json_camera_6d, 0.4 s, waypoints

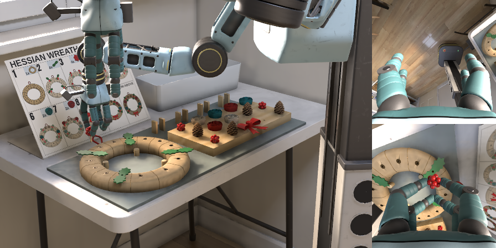R -243 11 1688, 0 92 40, -50 -35 79, 18, tips 18 -17 129, 19 17 130, -19 5 126, -19 -5 126. L -133 -78 1031, 1 93 38, -5 -37 93, 112, tips 19 66 131, 19 -66 131, -19 -66 131, -19 66 131. Base. Camera 754, -1 -93 -37
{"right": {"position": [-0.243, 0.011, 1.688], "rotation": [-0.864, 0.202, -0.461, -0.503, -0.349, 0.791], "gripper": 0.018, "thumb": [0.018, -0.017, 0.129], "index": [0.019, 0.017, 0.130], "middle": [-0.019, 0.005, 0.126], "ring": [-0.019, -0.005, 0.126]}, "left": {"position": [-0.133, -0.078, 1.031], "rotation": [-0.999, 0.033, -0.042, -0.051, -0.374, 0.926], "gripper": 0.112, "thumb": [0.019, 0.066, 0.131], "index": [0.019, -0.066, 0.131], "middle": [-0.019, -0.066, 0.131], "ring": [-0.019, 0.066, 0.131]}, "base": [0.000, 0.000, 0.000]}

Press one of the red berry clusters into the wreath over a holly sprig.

{"right": {"position": [-0.243, 0.039, 1.699], "rotation": [-0.864, 0.201, -0.462, -0.503, -0.341, 0.794], "gripper": 0.003, "thumb": [0.019, 0.011, 0.113], "index": [0.019, -0.027, 0.098], "middle": [-0.019, -0.026, 0.100], "ring": [-0.019, 0.026, 0.100]}, "left": {"position": [-0.133, -0.078, 1.031], "rotation": [-0.999, 0.033, -0.042, -0.051, -0.375, 0.926], "gripper": 0.112, "thumb": [0.019, 0.066, 0.131], "index": [0.019, -0.066, 0.131], "middle": [-0.019, -0.066, 0.131], "ring": [-0.019, 0.066, 0.131]}, "base": [0.000, 0.000, 0.000]}
